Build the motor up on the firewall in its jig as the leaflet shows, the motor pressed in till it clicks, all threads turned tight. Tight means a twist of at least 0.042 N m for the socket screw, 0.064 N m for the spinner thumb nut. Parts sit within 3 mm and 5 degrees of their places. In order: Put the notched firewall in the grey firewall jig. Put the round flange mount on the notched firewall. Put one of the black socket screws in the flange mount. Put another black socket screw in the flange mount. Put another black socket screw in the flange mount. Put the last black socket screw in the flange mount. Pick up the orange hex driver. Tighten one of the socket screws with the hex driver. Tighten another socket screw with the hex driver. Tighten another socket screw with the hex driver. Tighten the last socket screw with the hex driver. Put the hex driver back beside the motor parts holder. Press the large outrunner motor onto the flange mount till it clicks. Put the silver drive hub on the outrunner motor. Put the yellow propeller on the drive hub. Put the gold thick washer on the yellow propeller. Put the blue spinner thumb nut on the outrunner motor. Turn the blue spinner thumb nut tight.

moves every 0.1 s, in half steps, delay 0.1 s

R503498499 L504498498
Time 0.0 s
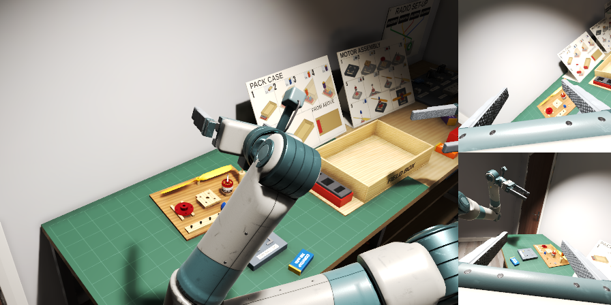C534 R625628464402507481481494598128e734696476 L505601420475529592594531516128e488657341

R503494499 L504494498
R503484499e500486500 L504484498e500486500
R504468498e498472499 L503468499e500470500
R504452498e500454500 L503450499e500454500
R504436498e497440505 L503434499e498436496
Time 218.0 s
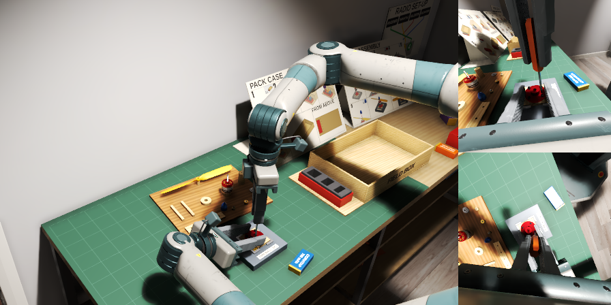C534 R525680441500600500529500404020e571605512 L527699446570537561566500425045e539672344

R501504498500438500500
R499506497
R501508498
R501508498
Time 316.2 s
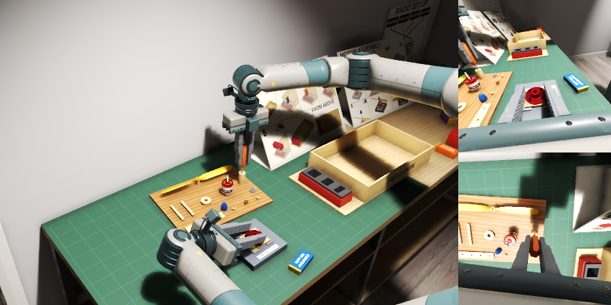C534 R519688511501600500587500550020e602619531 L527698447570537561566500425045e539672344

R502498497
hold
hold
hold
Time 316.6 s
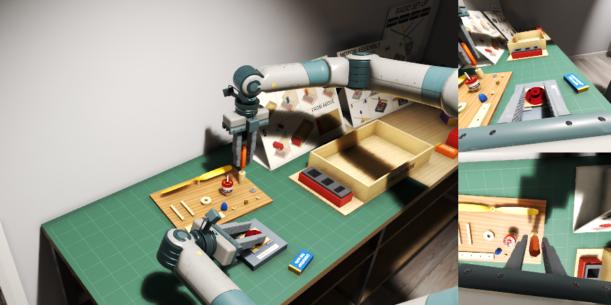C534 R519689511500600500587500550034e602619531 L527698447570537561566500425045e539672344

R501492498
R501486498
R501476498
R501466498
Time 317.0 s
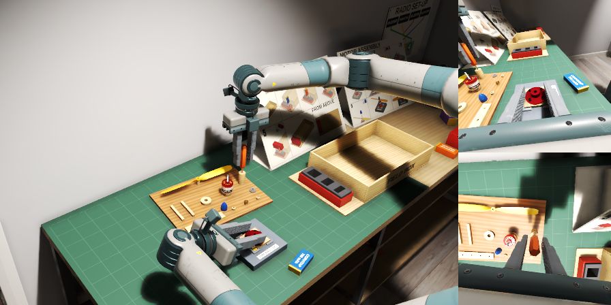C534 R519687512500600500587500550034e602618531 L527698447570537561566500425045e539672344

R502452497
R502436497e495470504
R501418498e492460504
R502404494500500500518
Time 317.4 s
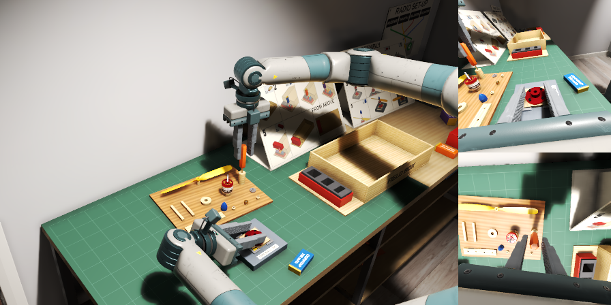C534 R519679511500600500587500550034e602614532 L527698447570537561566500425045e539672344

R508414477
R513432456500498500500
R510454449508488506500
R498470453517476511500
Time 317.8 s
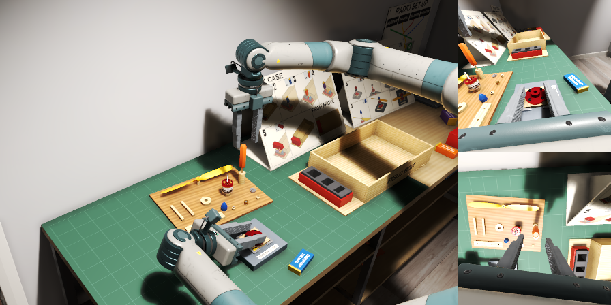C534 R520668507500600501586500551052e601609533 L527698447570537561566500425045e539672344

R485480461522466517500
R473486468526462519500
R463492473526460522500
R458498477525460524500
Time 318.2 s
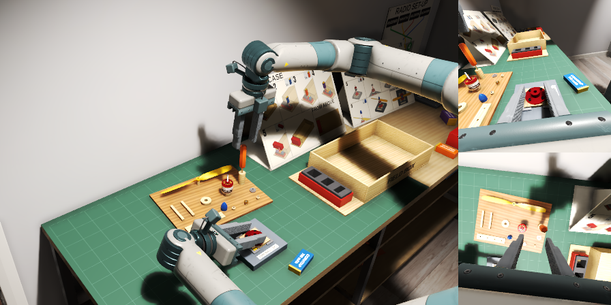C534 R517666502489599513575500566052e599609532 L527698447570537561566500425045e539672344

R457506478524460525500
R462516482521460526500
R465524484520460528500
R470528487519458529500
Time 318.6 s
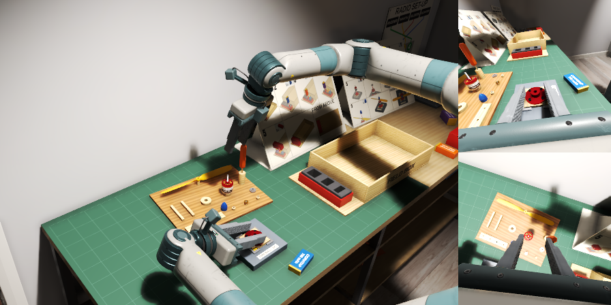C534 R510668500473594520560500580052e600610532 L527698447570537561566500425045e539672344

R474528488518458531500
R481532490515460532500
R487546491511472524500
R491564492
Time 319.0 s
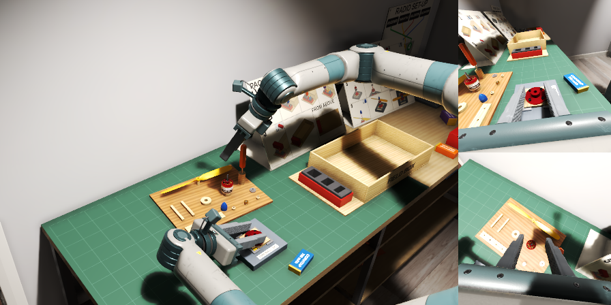C534 R507673499455587521542500591052e606615534 L527698447570537561566500425045e539672344

R494578494e506536494
R499584494
R501570496
R502552497
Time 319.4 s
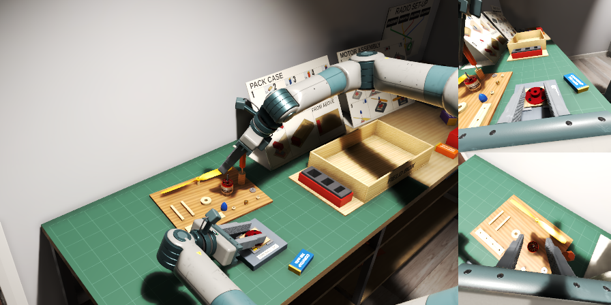C534 R506685498452585521540500592052e607620533 L527698447570537561566500425045e539672344

R502532497
R501518498
R501510498
hold
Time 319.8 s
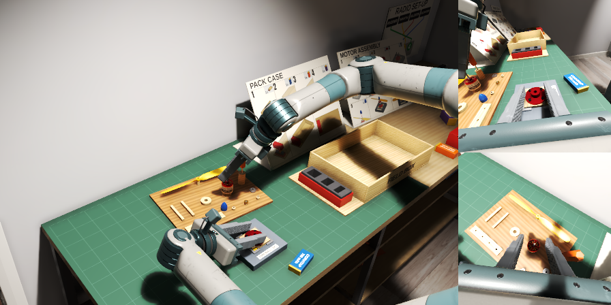C534 R506690498452585521540500592052e607623533 L527698447570537561566500425045e539672344

hold
hold
hold
R501514498
R500530500
